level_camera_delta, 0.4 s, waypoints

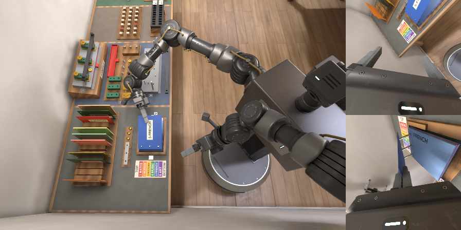R -163 953 366, 34 32 -88, 0 94 34, 1. L 60 778 176, -60 78 -15, 68 61 41, 110. Base. Camera 1063, -3 92 38, 100 3 0

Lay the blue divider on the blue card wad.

R500535500500500500540 L500500500 B500500500
